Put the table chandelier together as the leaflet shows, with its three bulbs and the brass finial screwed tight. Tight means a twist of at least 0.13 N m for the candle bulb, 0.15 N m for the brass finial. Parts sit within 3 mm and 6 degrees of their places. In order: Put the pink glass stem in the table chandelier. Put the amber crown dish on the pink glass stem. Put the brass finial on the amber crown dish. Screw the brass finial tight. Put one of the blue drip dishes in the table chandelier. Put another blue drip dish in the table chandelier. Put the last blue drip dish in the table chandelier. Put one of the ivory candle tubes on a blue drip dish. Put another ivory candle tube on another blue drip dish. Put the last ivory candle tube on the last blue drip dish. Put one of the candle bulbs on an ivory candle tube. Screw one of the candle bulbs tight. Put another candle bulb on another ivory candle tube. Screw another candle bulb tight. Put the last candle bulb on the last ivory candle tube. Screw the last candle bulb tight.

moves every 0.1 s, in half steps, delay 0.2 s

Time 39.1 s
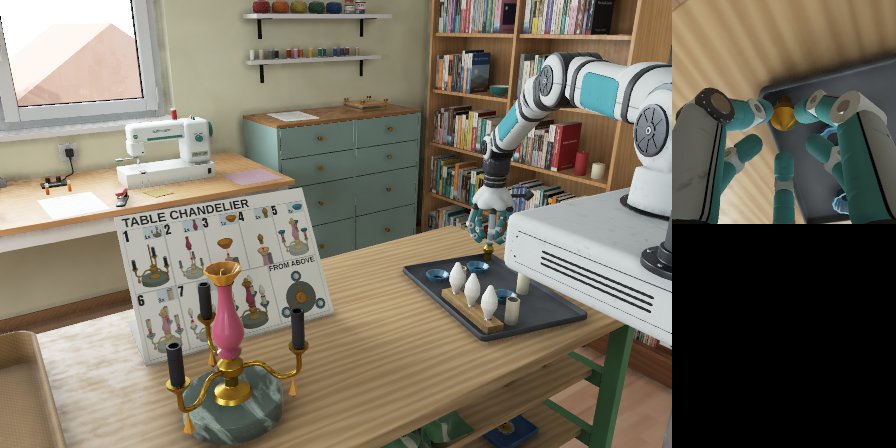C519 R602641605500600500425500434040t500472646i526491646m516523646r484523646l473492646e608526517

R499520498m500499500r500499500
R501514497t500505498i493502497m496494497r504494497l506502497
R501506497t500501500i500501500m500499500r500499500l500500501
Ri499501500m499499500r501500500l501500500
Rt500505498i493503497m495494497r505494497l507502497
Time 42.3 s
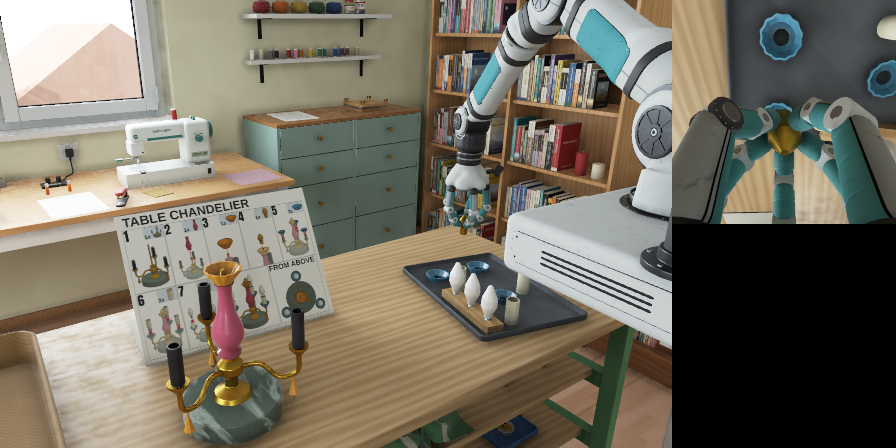C519 R576617577500600501457501410021t500481645i519494644m511515645r489515645l483495645e595488502

R429470420497472499500
R430470422497474499500
R428470423498474501500
R428470423500472500500i482505490m487484488r510485490l517505490
R430470422500472500500
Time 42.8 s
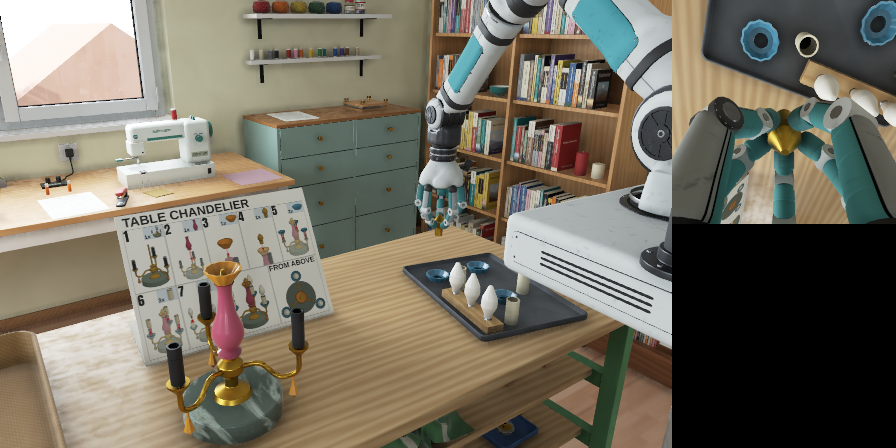C519 R556610557501600500481501402021t500481645i519494644m511515645r489515645l483495645e586476490

R430472422498472501500
R430472422498472501500
R430470422498472501500
R428470423498472501500
R430470422498472501500
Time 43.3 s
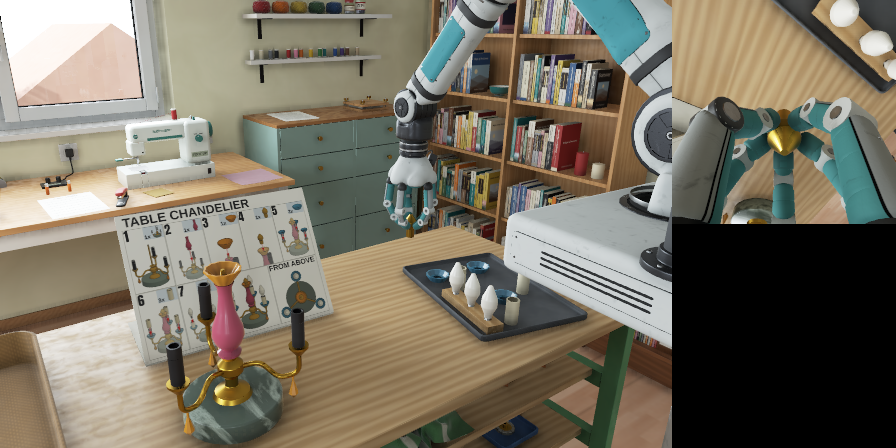C519 R536603536500600501507501400021t500481645i518494644m511515645r489514645l483494645e579468477

R428470423500472500500
R430470422500472500500
R430470422498472501500
R431470424498474501500
R431472424498474501500
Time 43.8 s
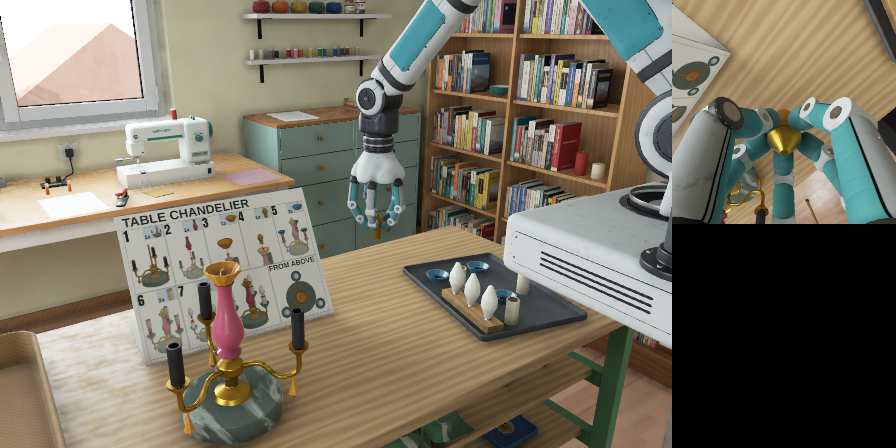C519 R517595515501600501533501406021t500481645i518494644m511515645r489514645l483494645e573464465

R428470423498472501500
R428470423498472501500
R430470422500472500500
R430472422500472500500
R430470422498472501500
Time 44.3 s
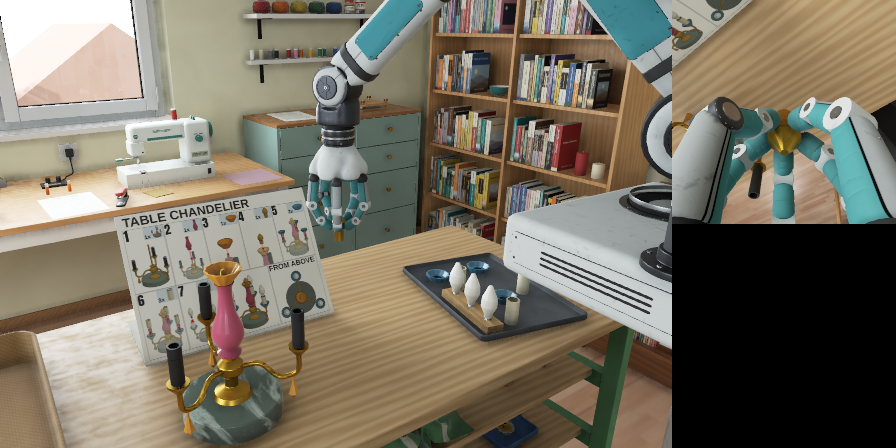C519 R497588495500600500556500417021t500481645i518494644m511515645r489514645l483494645e567463455

R431470424498472501500
R431470424498472501500
R430472422498472501500
R430474422499472503500i482504489r511486490l517506490
R427476421501472502500
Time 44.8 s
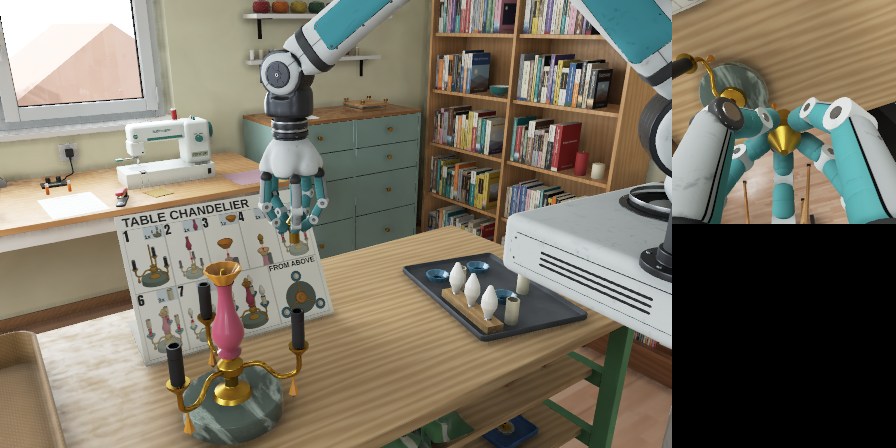C519 R477581474501600500575500434021t500481645i518494644m511515645r489514645l483494645e560465446

R430478422500474500500
R438488431498474501500
R449500443498474501500
R467512462500478500500
R484520480500484500500
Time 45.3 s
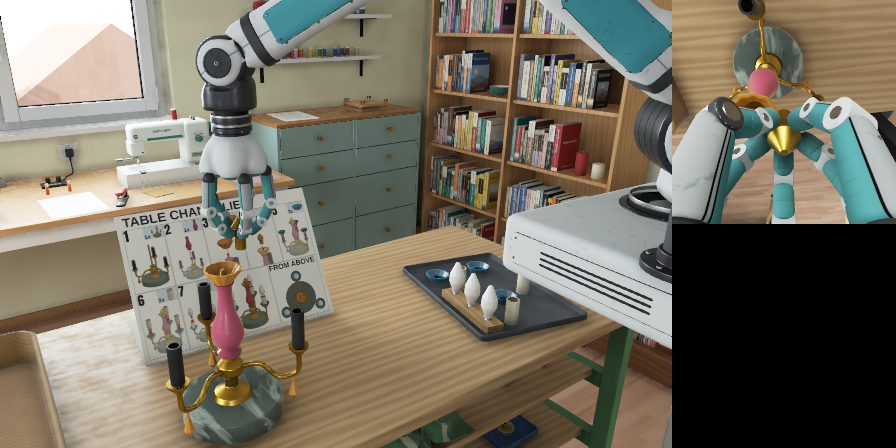C519 R458576454500600501589500455021t500481645i518494644m511515645r489514645l482494645e551472439

R497514492499490503500
hold
hold
hold
hold
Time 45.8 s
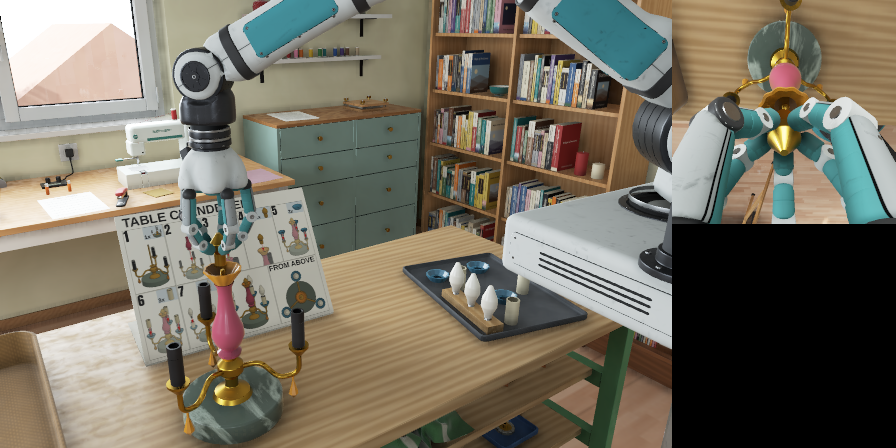C519 R453580448500600500595500467021t500481645i518494644m511515645r489514645l482494645e547476437

hold
R506496501
hold
hold
R504498499
hold
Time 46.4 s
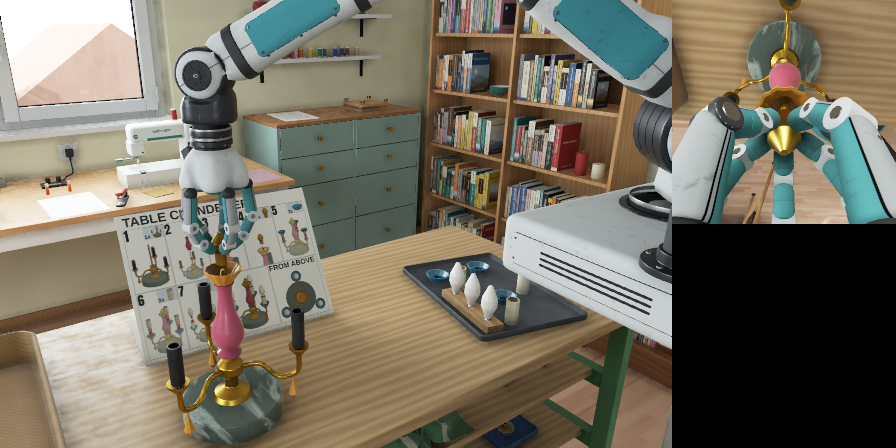C519 R453580448500600500594500467021t500481645i518494644m511515645r489514645l482494645e547476437

hold
R504498499
R504504499
R504508499
R504508499
R502508499t499513493i481504488l516507491
R502508499
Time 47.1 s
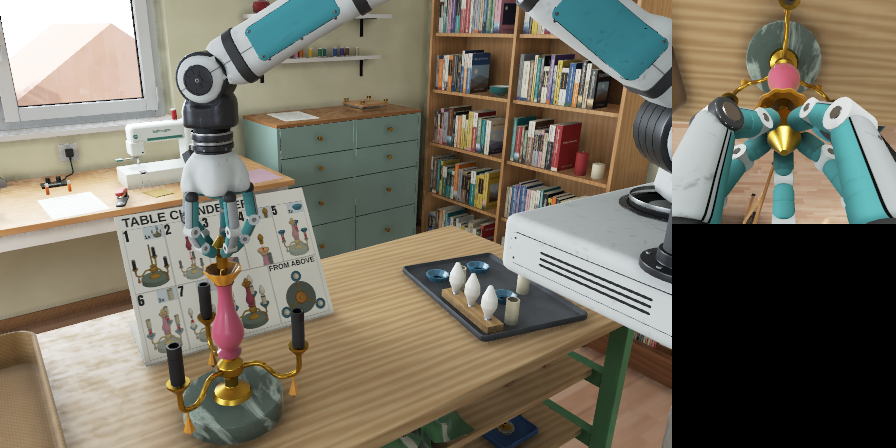C519 R453581449500600500594500467021t500481645i518494644m511515645r489514645l482494645e547476437

R503506498
R504506499
R504506499
R504504499
hold
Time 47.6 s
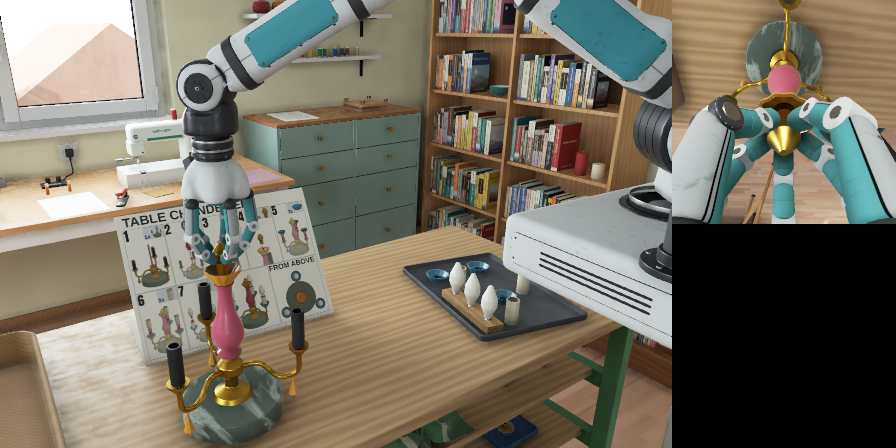C519 R453584448500600500594500467021t500481646i518494644m511515645r489515645l482495645e546477437

hold
R504498499500544500500
R504498499500590500500t499513493l517506490
R504498499500608500500
R504498499500608500500
R504498499500606500500
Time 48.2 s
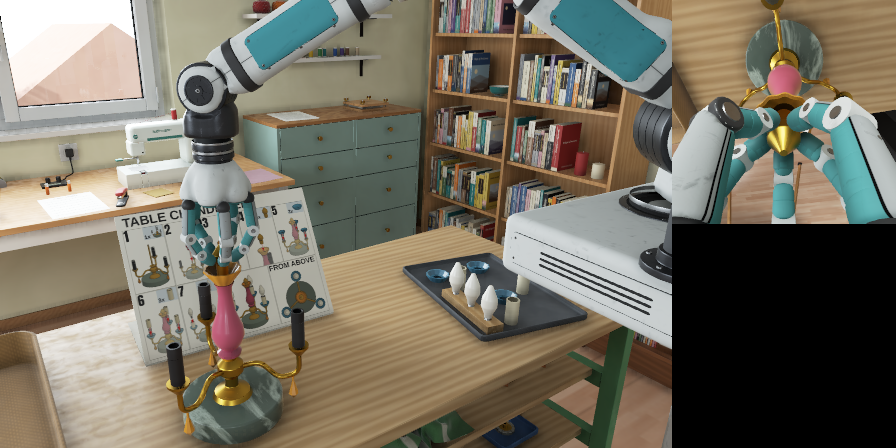C519 R453584448500600500580500439021t500481646i518493644m511515645r489515645l482495645e546478437

R504498499500606500500
R504498499500608500500
R504498499500608500500
R504498499500608500500t499513493i482505489
R504498499500608500500t499513493
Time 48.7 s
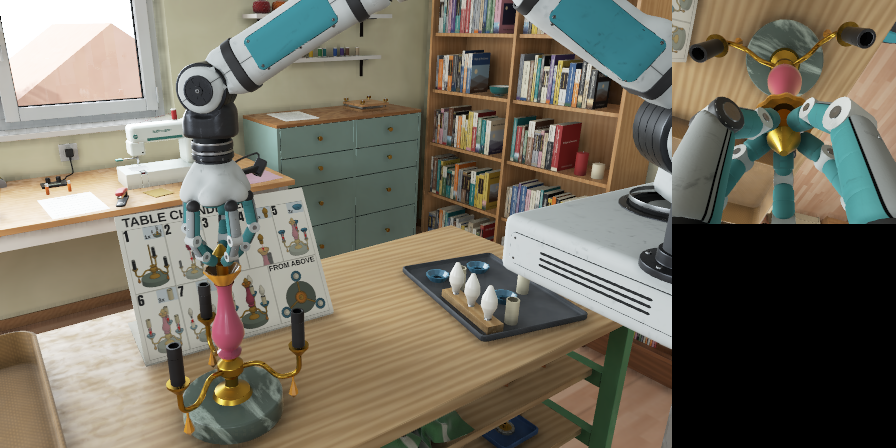C519 R453585448500600500493500400021t500481645i518493644m510515645r489515645l482495645e546478437

R504498499500608500500t499513493
R504498499498608501500t499513493
R504498499498608501500t499513493
R504498499500608500500t499513493
R504498499500608500500t499513493
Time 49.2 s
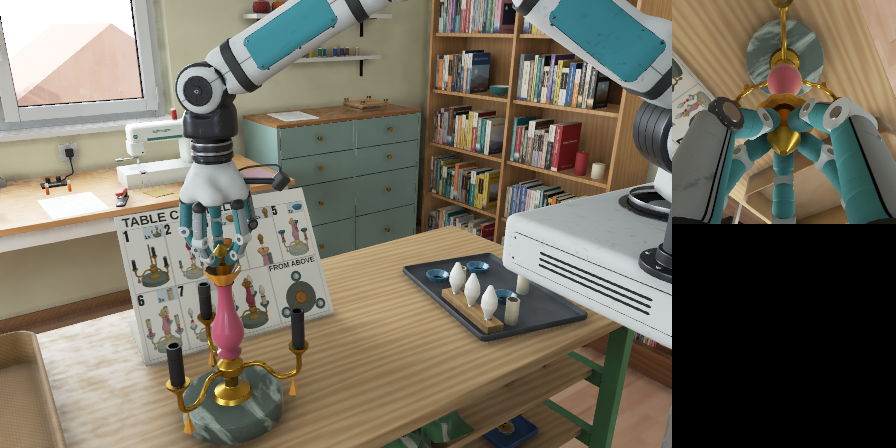C519 R453585448500600501413500451021t500481645i518494644m511515645r489515645l482495645e546478437

R504498499500608500500t499513493l518506490
R504498499498608501500t498513493
R503498498498606501500t498513493
R503498498500606500500t498513493
R503498498500608500500t498513493
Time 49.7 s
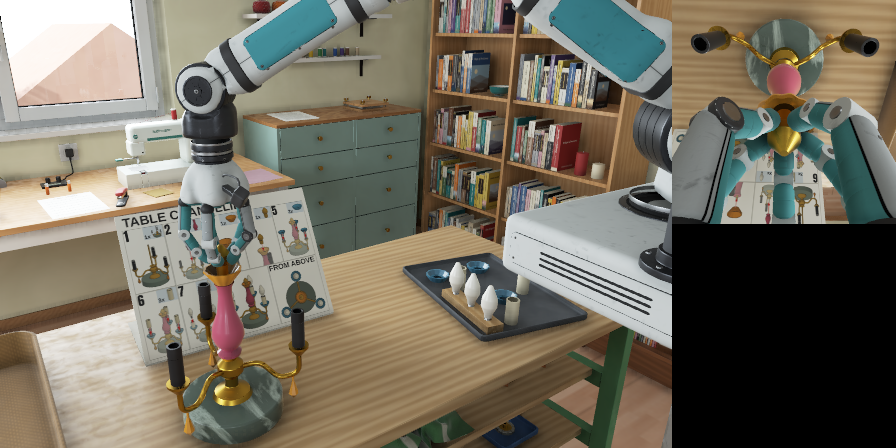C519 R453585449500600500412500547021t500481645i518494644m511515645r489515645l482495645e545478437

R503498498501608502500t498513493
R503498498501608502500t498513493
R503498498500608500500t498513493
R503498498498608501500t498513493
R503498498499608503500t498513493
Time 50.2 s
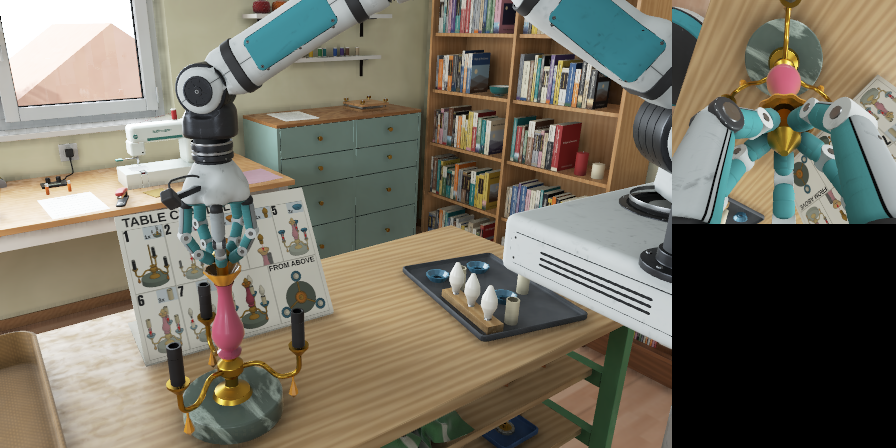C519 R453585448500600501491499600021t500481645i518494644m511515645r489515645l482495645e545478437

R503498498501608502500t498513493
R503498498500608500500t498512494i484504491m489485490r510487491l516505491
R503498498500608500500t499505497i492502496m495493496r505494496l508502496
R503500501500606500500t500499500i499500500m499500500r499500500l500500501
R503500501500580500500i501500500m500501500l499500500
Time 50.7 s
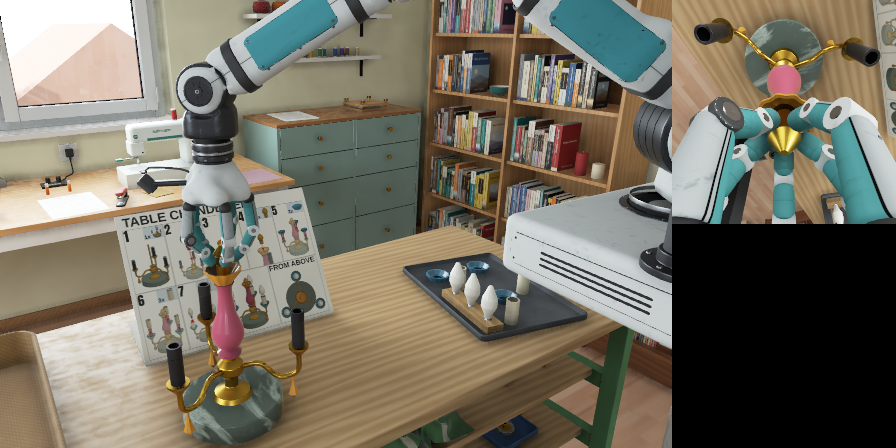C519 R453585448500600500578500562021t500481645i518494644m511515645r489515645l482495645e545478437

R503500501500538500500r499500500
Rt500499499m500501499r500500499l499500499
Rt500498500i501500500m501501500r499501500
R504498499m501501500l499499500
R504498499501472502500m500501500r499501500l499499500
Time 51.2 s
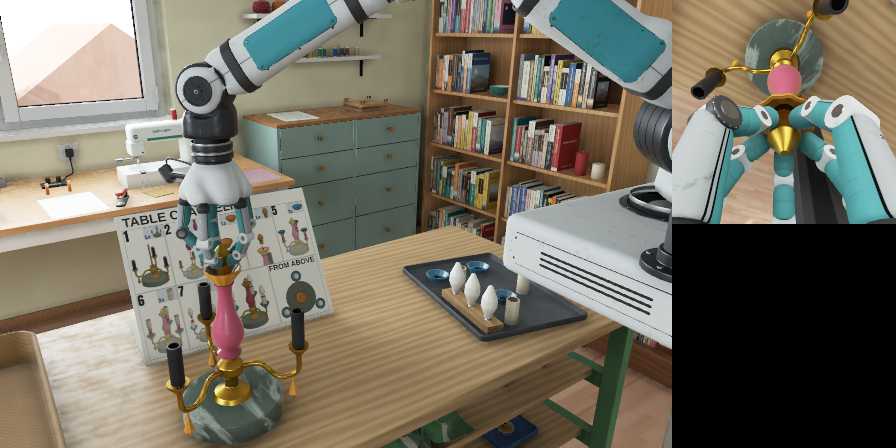C519 R453585448500600500599500511025t500479646i520493645m512517646r488516645l480494646e545478437

R503496498501430502500
R503496498500402500500
R502498499500394500500i499500500
R503498501500392500500
R504498499500392500500
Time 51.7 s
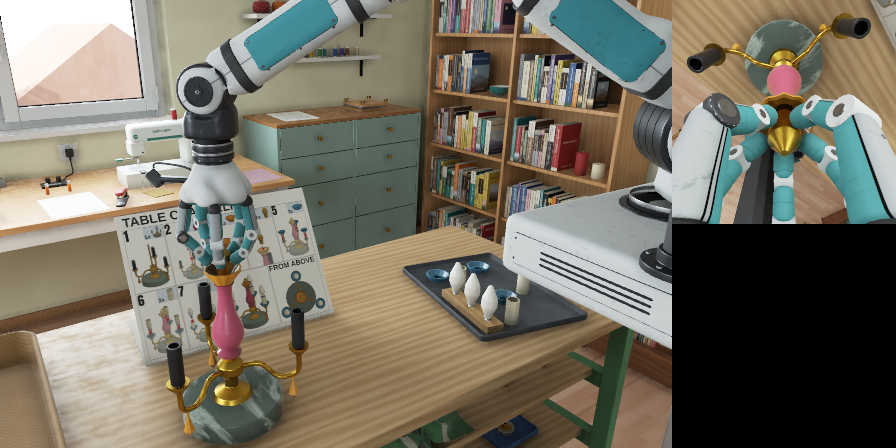C519 R453585448500600500586500551028t500477646i521493645m512518645r487517645l479493646e545478437

R504496499500392500500i501500500m501500500r500501500l499500500
R504498499500392500500t500499500
R503498501500392500500
R502498499500392500500m501501500
R503496498500392500500i501500501m501501501r499501501l499499501
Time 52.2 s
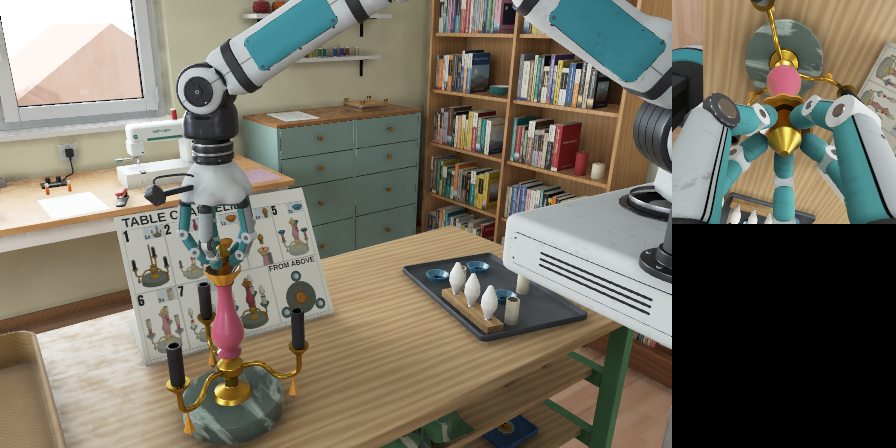C519 R453585448500600500504500600029t500477646i521493645m513518646r487518645l479493646e545478437

R503498498500392500500t500499501
R504498499500394500500i502499501m501501501r499501501l498499501
R503498501500394500500
R503496501500392500500r499501500
R503498498500392500500i501500501
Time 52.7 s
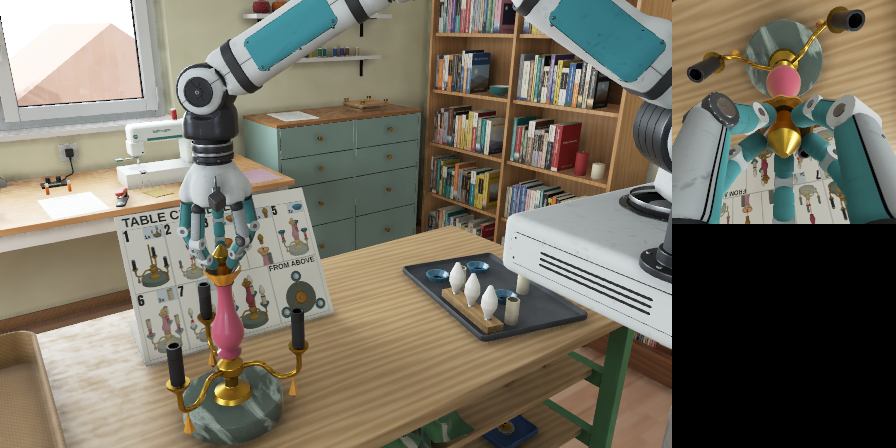C519 R453585448500600500418500558032t500476647i522493646m514520646r486519646l477493647e545478437

R503498498500392500500
R504498499500392500500
R503496501500392500500
R504496499501392502500
R503498498501394502500
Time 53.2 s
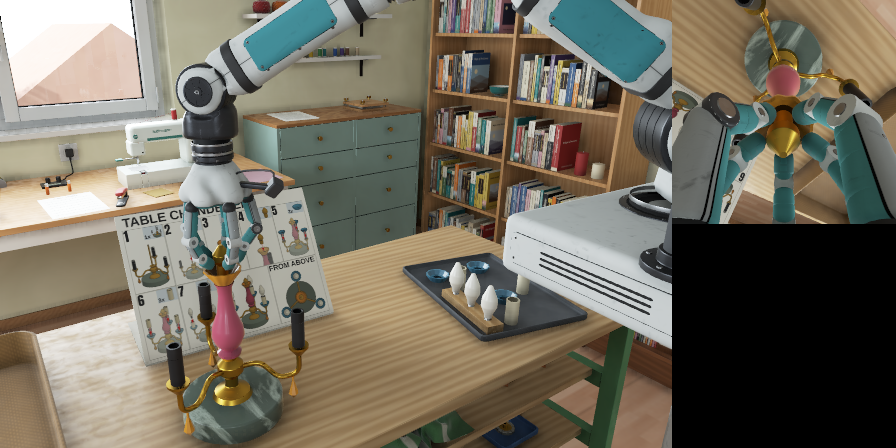C519 R453585448500600500407500463033t500475647i524492647m514520647r485520646l476492647e545478437

R503498498500394500500
R502498499502392499500
R503498501500392500500
R504498499500392500500
R504496499500392500500
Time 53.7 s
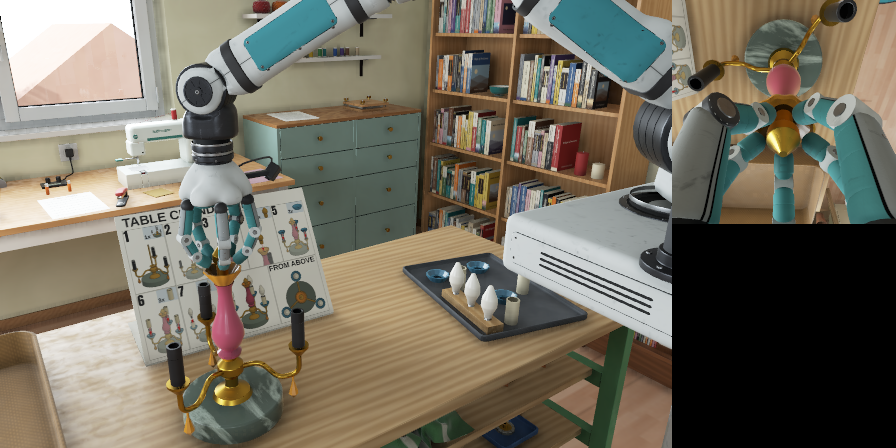C519 R453585448500600500480500402033t500475647i524492647m514520647r485520646l476492647e545478437

R503496498500392500500
R503498498500392500500t500503500i497501500m499498500r501499500l503501500
R504498499501392502500t500505500i495502500m497496500r503497500l505502500
R503498501501406502500t500505500i494502500l505502500
R503496501500446500500m497497500r502497501l504501500
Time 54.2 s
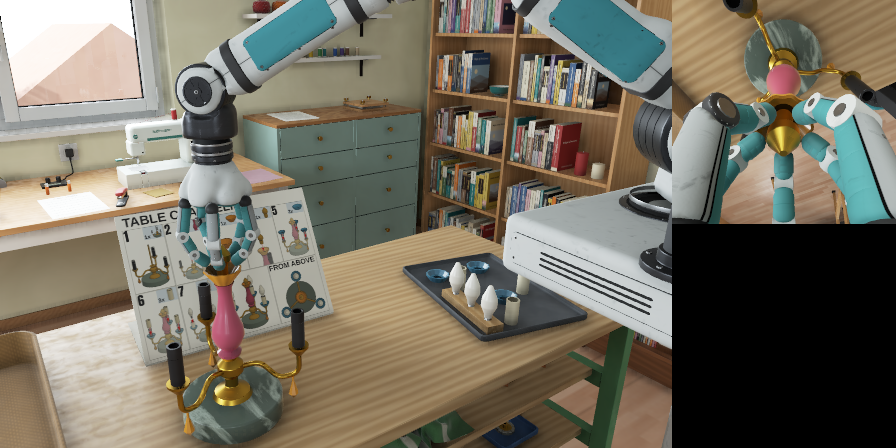C519 R453585448501600500571500430032t500476647i524492647m514519647r485520646l477492647e545478437

Rt500502499i497501499m499498499r500499500l503501499
R503498498500498500500t500507496i491503495m495492495r505493496l510504494
Rt500511494i485504491m492487491r509488492l516506491
R503498498500514500500t500510495i487503492m493488493r507490493l514505492
R504496499500554500500t500510495i486504492m492487492r508489493l515505492
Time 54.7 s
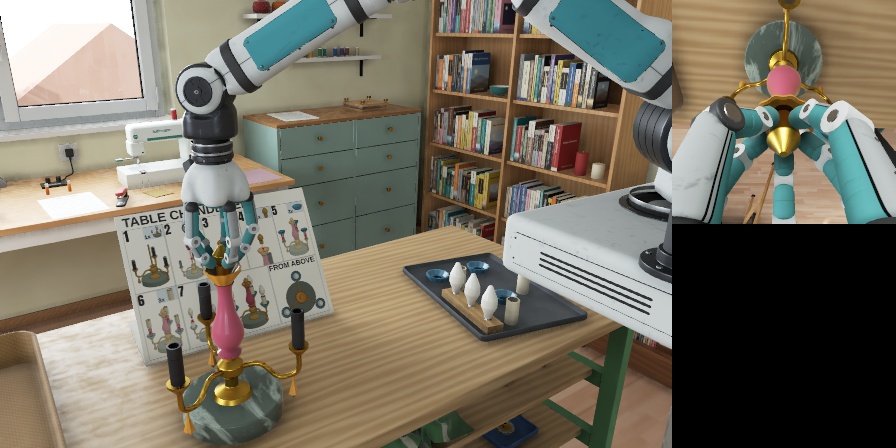C519 R453585449500600500594500467024t500480647i519494647m511516647r488517646l481494647e545478437

R504496499500590500500t500512494i484505491m490487491r508488492l517505490
R504496499501604502500i483506490m489486490r508487491
R504496499501606502500t500512493
R503496498498608501500
R503496498498608501500l518505490
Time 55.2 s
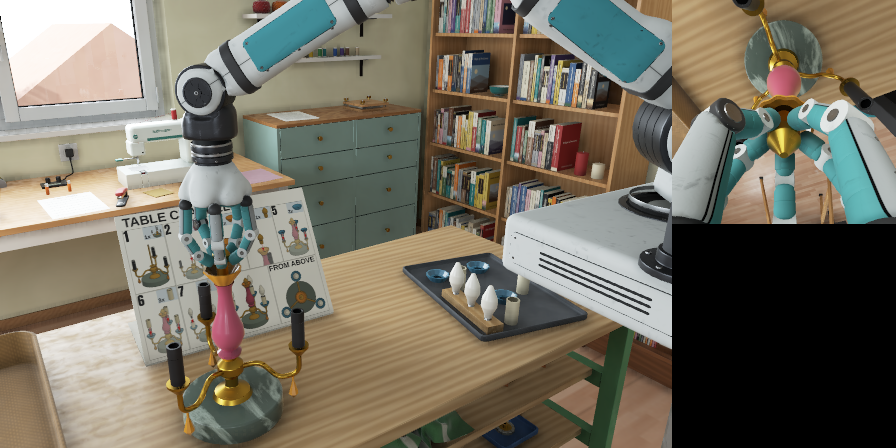C519 R453585448500600501563500423022t500481646i518494646m512515646r489516645l482494646e545478437

R504496499500608500500
R503496498500608500500
R503496498500608500500
R504496499500608500500
R504496499500608500500
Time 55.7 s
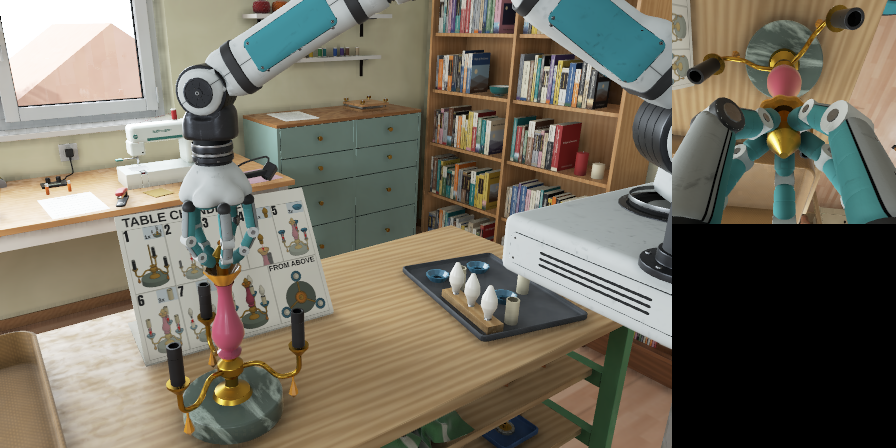C519 R453585448500600500470500405022t500481646i518494646m511515646r489516645l482494646e545478437

R504496499500608500500
R504496499500608500500t500513494i483506490m489485490l519505489
R504496499501608502500
R504496499501608502500
R504496499498608501500
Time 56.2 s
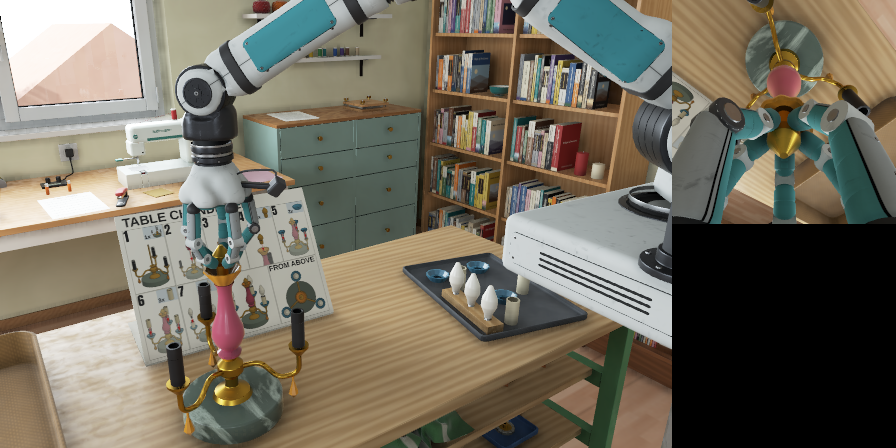C519 R453585448501600500404501474022t500481646i518494646m511515646r489516645l482494646e545478437

R503496501498608501500t500511493i484506490m490486490l518504489
R504496499500606500500t500511494i484505491m490486491r507487492l517504490
R504496499500606500500
R504496499500608500500t500512494i483506490m489485490r507486492l518504490
R504496499501608502500
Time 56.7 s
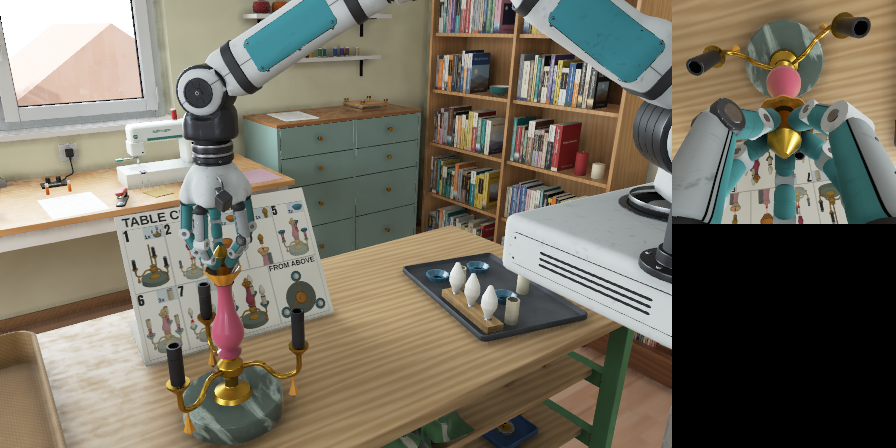C519 R453585448500600500425500566022t500481646i518495646m511515646r489516645l482495646e545478437

R504496499501608502500
R504496499500608500500
R504496499500608500500
R504496499500608500500
R504496499500608500500
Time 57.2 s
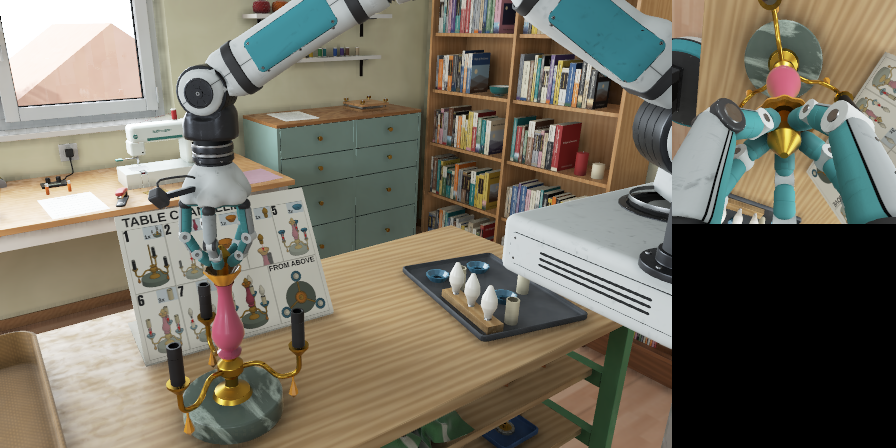C519 R453585448500600500515500599022t500481646i518494646m511515646r489516645l482494646e545478437

R504496499500608500500t500510495i487505492m491489492r506490494l514504492
R504496499500608500500t500504498i495502497m497496497r502496498l506502497
R504496499500604500500t500499500i501500500m501500500r500501500l499500500
R504496499500572500500
R504496499500530500500m500501500r499500500
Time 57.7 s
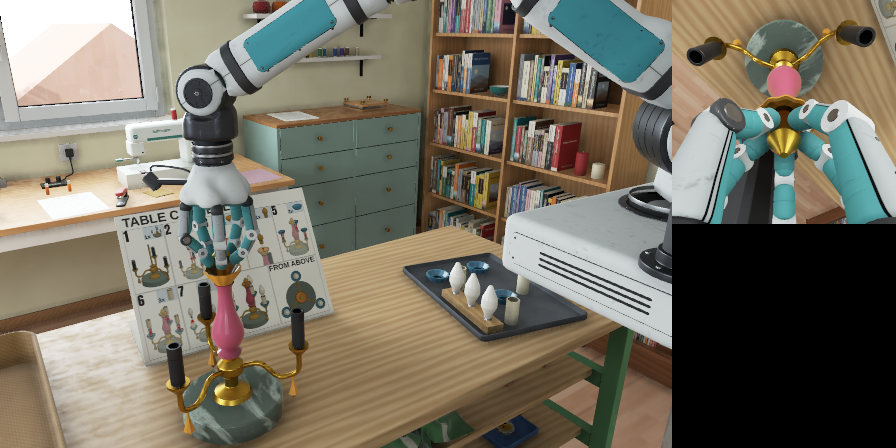C519 R453585448500600500591500542023t500481646i518494646m512516646r489516645l481494646e545478437

Rt500500499i501500500m500501500r499500500l500500499
R503498498t500498500i502500500m501503500r498502500l498499500
Rt500497500i503499500
Rt500498500l498499500
R503498501501484502500l498499500
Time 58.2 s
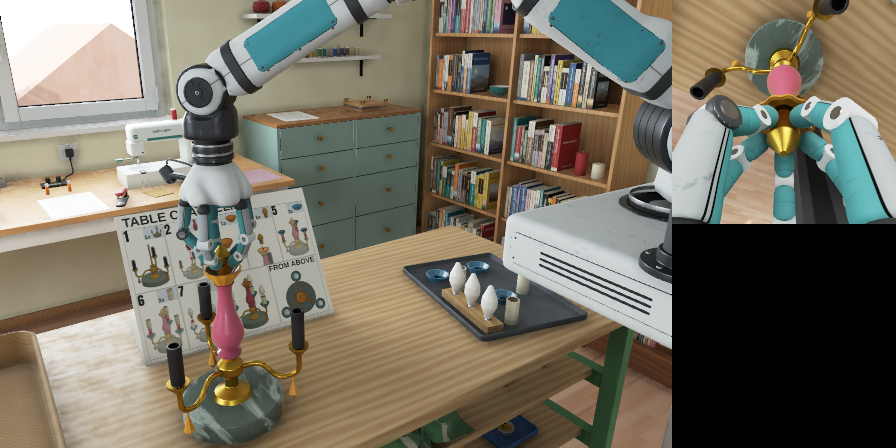C519 R453585448500600500599500511028t500478646i521493647m513518646r487518646l479494646e545478437

R503498501501444502500t500499500
R503496498500408500500i501500500m501501500r499501501
R503496498500394500500
R503498498500392500500
R503498501500392500500
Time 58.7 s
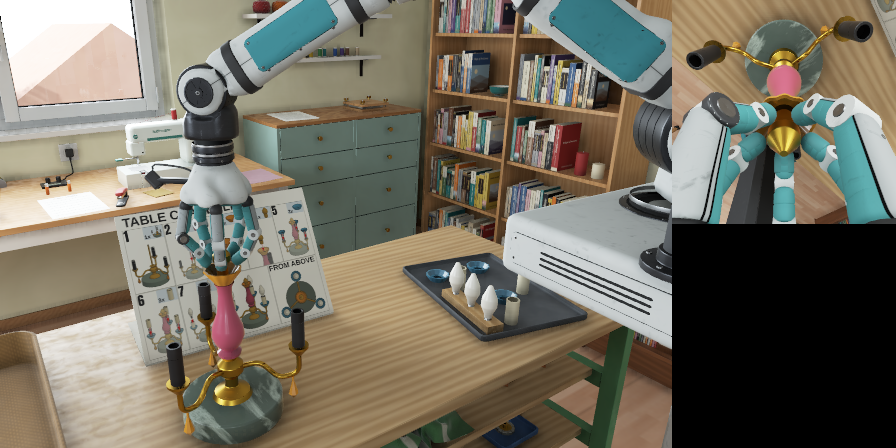C519 R453585448500600500584500555032t500476647i523493647m514519646r486520646l477492646e545478437

R503498501500392500500
R504498499500392500500
R503498498500394500500
R503496498500394500500
R503496501500392500500
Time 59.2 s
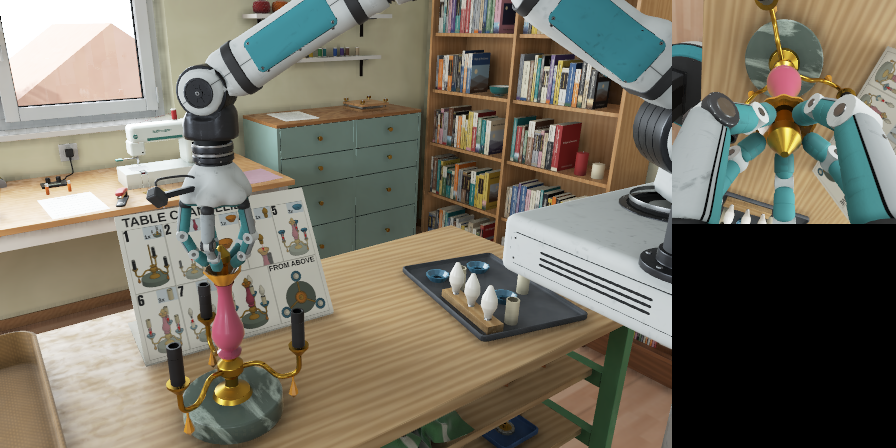C519 R453585448500600500500500600033t500475647i524493647m515520646r486520647l477492647e545478437

R503498501500392500500
R504498499500392500500
R503498498500392500500
R503496498500392500500
R504498499500392500500
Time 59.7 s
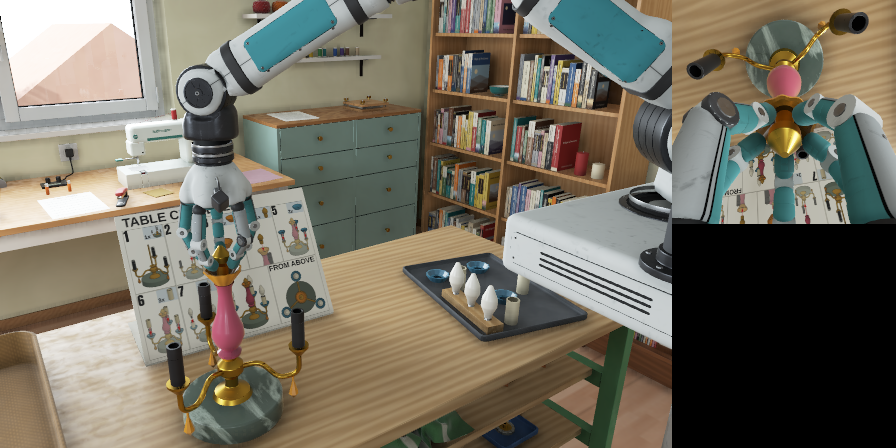C519 R453585448500600500416500554033t500475647i524493647m515520646r486520647l477492647e545478437

R503498501500392500500
R503498501500394500500
R503498498500394500500
R503496498501392502500
R503496498501392502500
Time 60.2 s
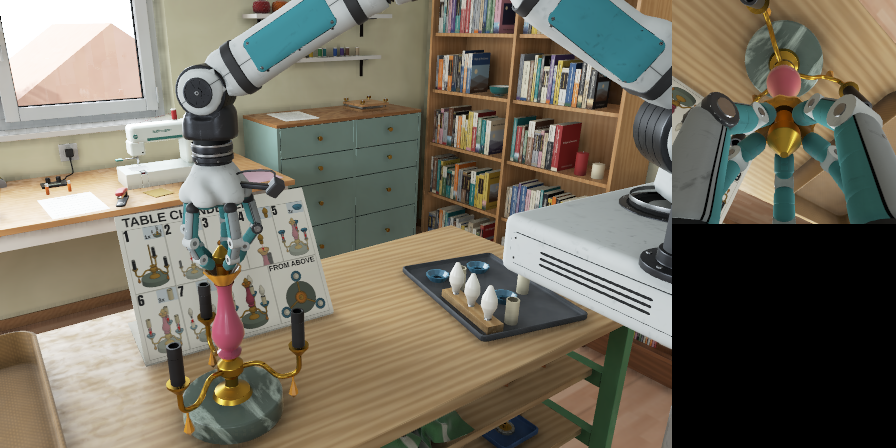C519 R453585448500600500408500460033t500475647i524493647m515520646r486520647l477492647e545478437

R504498499500392500500
R503498501500392500500
R503498501500392500500
R503496498500394500500
R503498498500394500500
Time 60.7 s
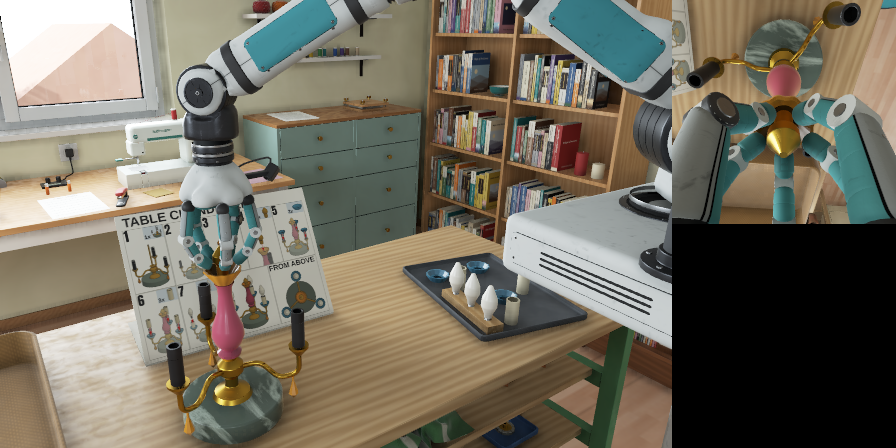C519 R453585448500600500484500401033t500475647i524493647m515520646r486520647l477492647e545478437

R504498499501392502500
R504498499501392502500t500502500i498500500m499499500r501499500l501500500
R503496501500392500500t500505500i495501500m497497500r503496500l505501500
R502496499500398500500
R502498499500432500500t500504500i496502500m497497500r503496500l505502500
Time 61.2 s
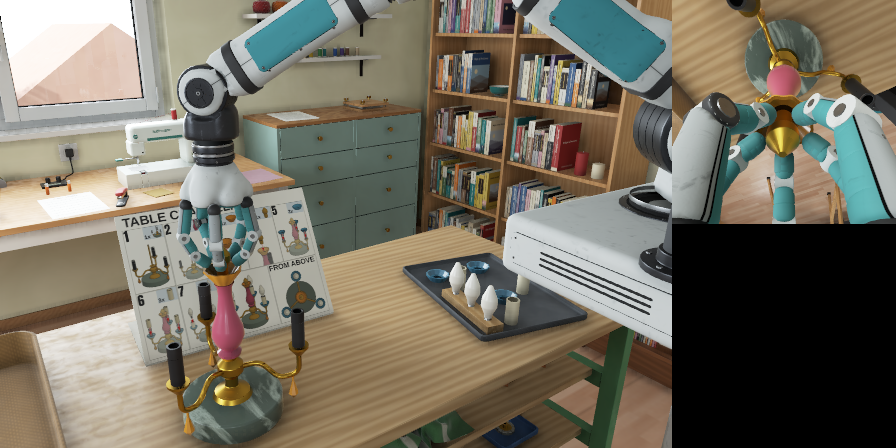C519 R453585448500600500574500432032t500476647i523493647m514519646r486520647l477492647e545478437

Rt500502499i497501498m499498499r502497498l503501498
R504498499t500507496i489503494m495492495r506491494l509504494
R504498499500500500500t500512493i483505490m491486490r510486490l515506490
Rt500512493i483505490m490486491r511486490l516506491
R504496499500504500500t500512493i483505490r511486490l516506491
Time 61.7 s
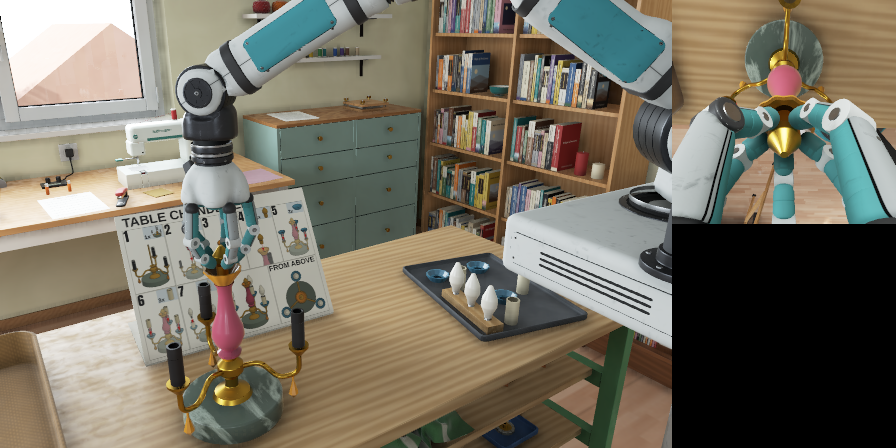C519 R453585448500600500594500467023t500480646i519494646m512516645r488516646l482494646e545478437

R504496499501540502500i483505490
R504496499501582502500m491487491
R504496499500602500500l516505491
R504496499500606500500
R504496499500608500500
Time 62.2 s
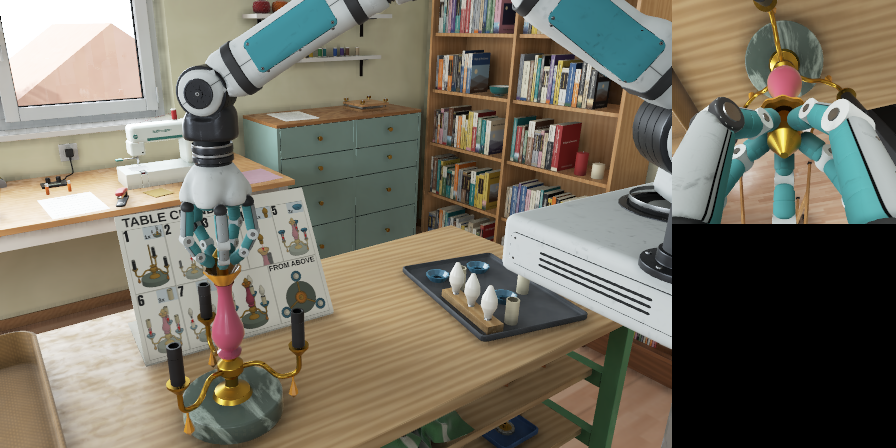C519 R453585448500600500575500433022t500481646i518494646m512515645r489516645l482494645e545478437

R504496499500608500500
R504496499500608500500
R504496499500608500500
R504496499500608500500
R504496499500608500500m490487491l516504491
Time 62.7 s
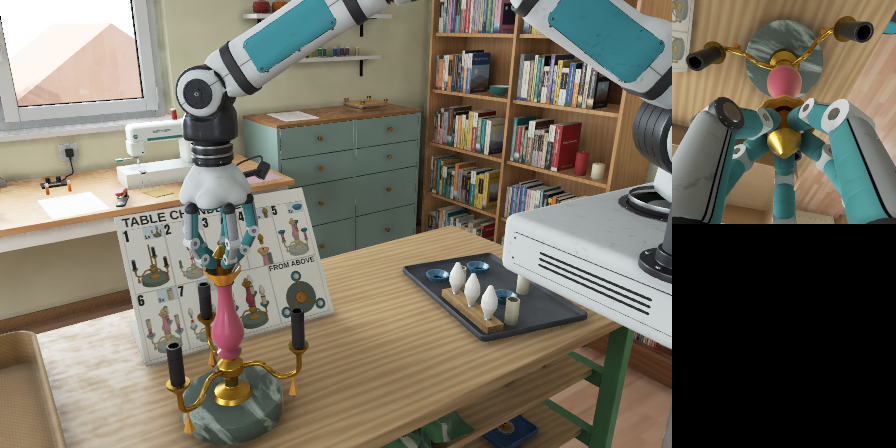C519 R453586448500600500485500401022t500481645i518494646m512515645r489516645l482494645e545478437

R503496498501608502500
R503496498501608502500
R503496498500608500500
R504496499500608500500
R504496499500608500500
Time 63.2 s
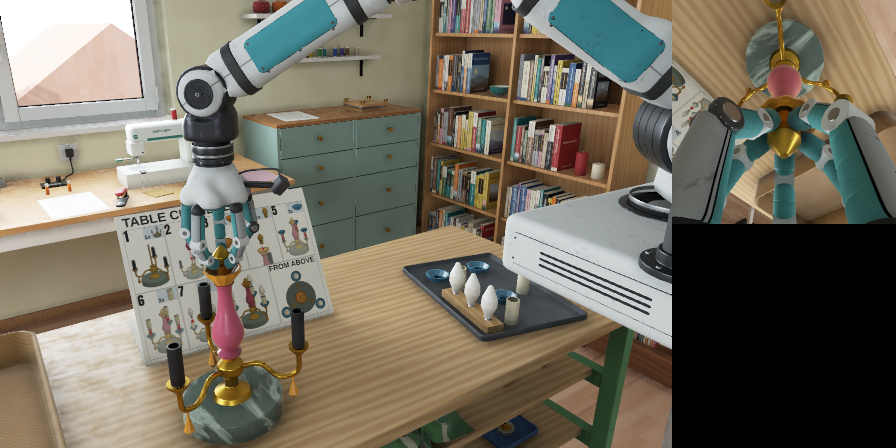C519 R453586448500600501409500459022t500481645i518494646m511516645r489516646l482494645e545478437

R504496499500608500500
R504496499498608501500
R503496498501606502500
R503496498501606502500
R503496498500608500500i483506490m489488491r510485490l516503491
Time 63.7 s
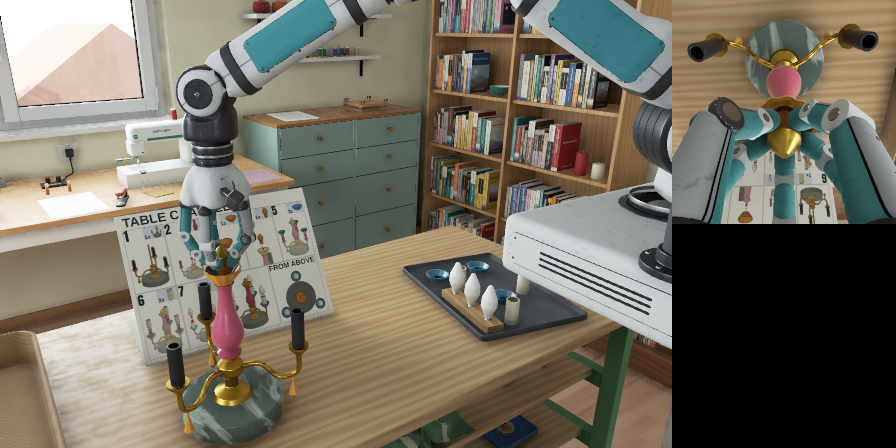C519 R453586448500600500416500554022t500481645i518494646m512516645r489516645l482494645e545478437

R504496499498608501500
R504496499500608500500
R504496499500608500500
R504496499500608500500
R504496499501608502500
